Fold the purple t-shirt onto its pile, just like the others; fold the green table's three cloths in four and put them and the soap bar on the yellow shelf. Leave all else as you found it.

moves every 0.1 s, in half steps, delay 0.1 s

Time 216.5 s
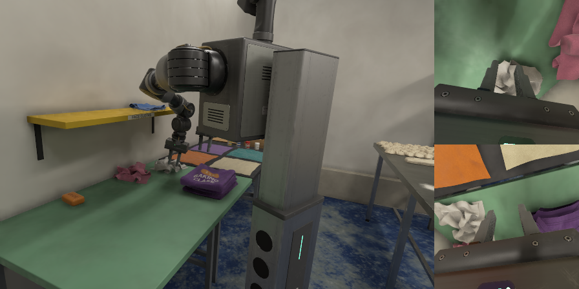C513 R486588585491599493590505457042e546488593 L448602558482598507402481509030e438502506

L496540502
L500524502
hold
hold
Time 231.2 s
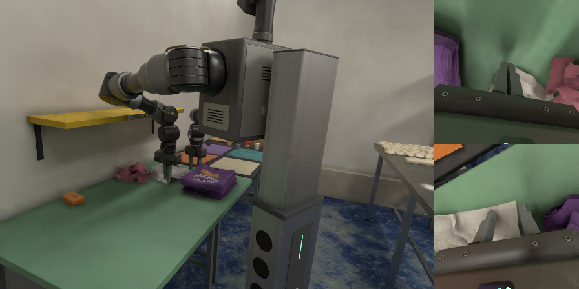C513 R475612572497600502582504443042e528510582 L448606521496599509405494532003e408507482

R500512498
R500512500e494502495
R500510500
hold
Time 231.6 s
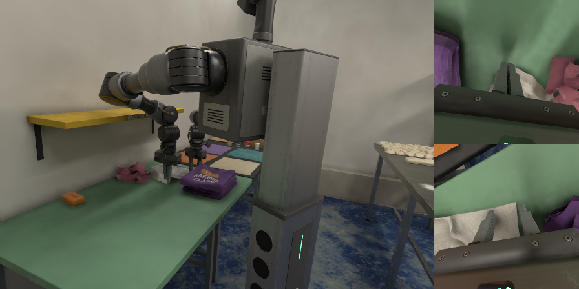C513 R475615572497600502582504443042e527511581 L448606521496599509405494532003e408507482

hold
hold
hold
R500504500502500502492
hold
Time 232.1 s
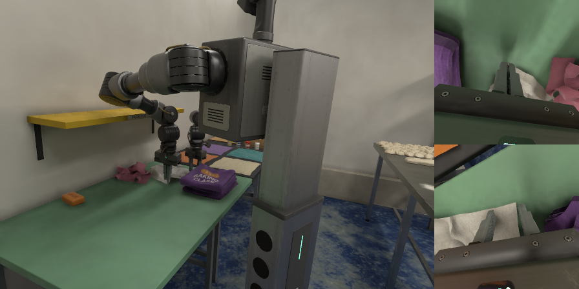C513 R475615572497600502582504443042e527511581 L448606521496599509405494532003e408507482

hold
hold
hold
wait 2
R500504502502500504490
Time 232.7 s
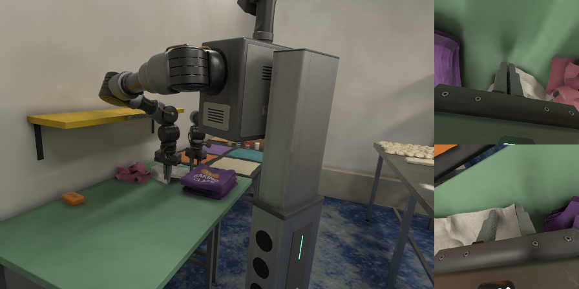C513 R476615572497600502582504443034e527511581 L448606521496599510405494532003e408507482

R500504502504500504500
hold
hold
hold
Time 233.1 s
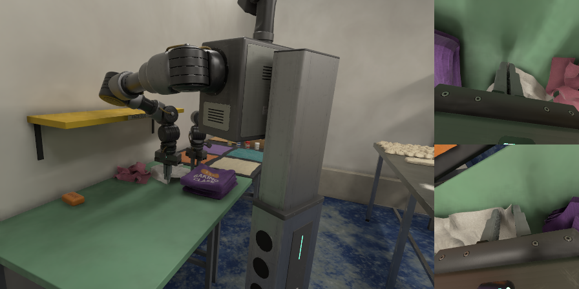C513 R476614572495600504582506443025e528511581 L448606521496599510405494532003e408507482

hold
hold
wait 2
R498506504504500504490
R498504504505502509500
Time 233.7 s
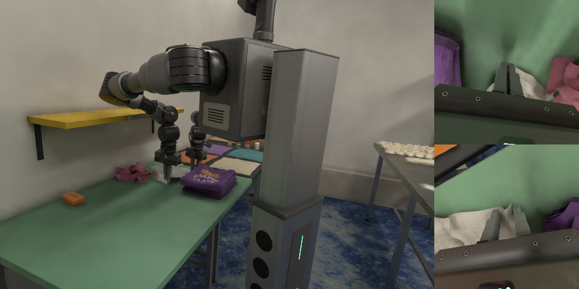C513 R476614572495600503582506443025e528511581 L448606521496599510405494532003e408507482

hold
hold
hold
hold
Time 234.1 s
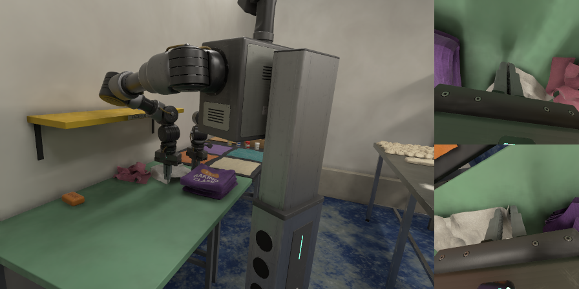C513 R476614572492600505581510443015e530511582 L448606521496599510405494532003e408507482

hold
hold
R498506502502500502492
R498506502502500502492
R498506502500500502492
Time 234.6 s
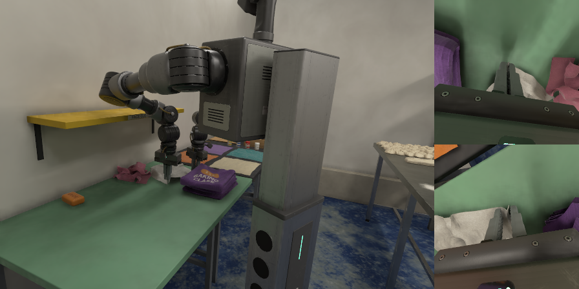C513 R476614572492600506581510443010e530511582 L448606521496599510405494532003e408507482

R498504502500500500495
hold
hold
hold
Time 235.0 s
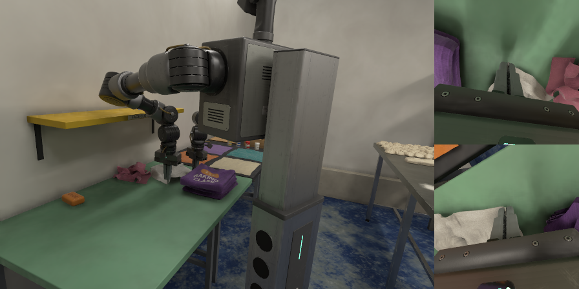C513 R475614572492599506581510443003e530511582 L448606521496599509405494532003e408507482

R502504500
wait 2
R502486500498494500500 L502496500498506502500
R502466500496490500500 L504488498498512502500
R502442500494488501500 L506474499498516504500
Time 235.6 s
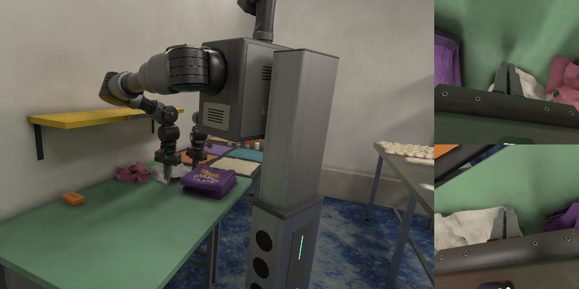C513 R475614572491599506582510444003e530511583 L448606521496600509406493533003e408507483

R504430496494486501500 L506464497500518504500
R504422496494488501500 L504454496500516502500
R505422494496492500500e515444515 L502448496498514502500
R507424495496500498500e509442511 L498440498498510500500e496448502
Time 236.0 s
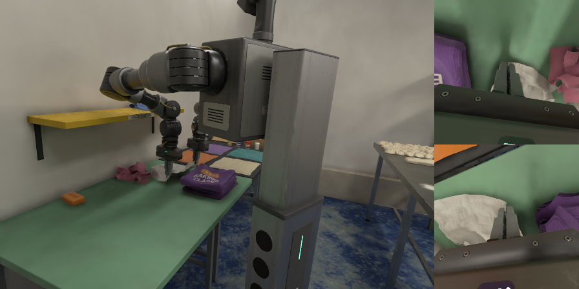C513 R476600572490599501587509451003e534502587 L449599521495599509410492544003e408502484

R507426495498504498500 L498432500498508500500
R509426495 L500426500500506498500
R511430491498504498500 L502426498498506498500
R511428491498506498500 L498424498498506500500
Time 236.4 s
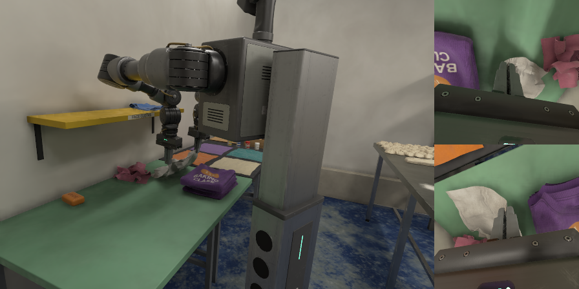C513 R477585571490600500586508450003e536491589 L449585521496600509413492549003e407491484

R511428489498508498500 L498424498498506500500e499424492
R513426489500508500500 L498424498500508500500e505410490
R515426487500508500500e512434497 L500426498500510500500e503420486
R517428486500510500500e511424493 L500426498500512500500e502436482
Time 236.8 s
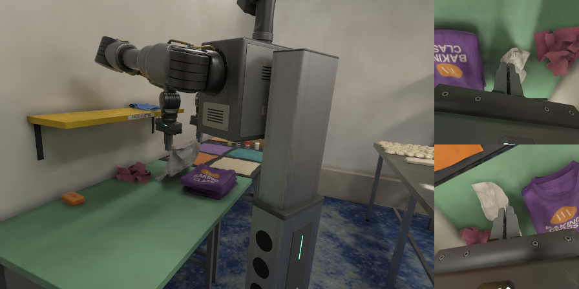C513 R480569569491600499584507446003e539481590 L448569520497600508416493553003e407475482

R516428483500512498500e511428491 L498426496500512500500
R516428481500512498500e511428487 L494428495498512500500
R516428479498512500500e515428485 L494430497498512500500
R518430480498514500500 L496430498500514500500e503442472
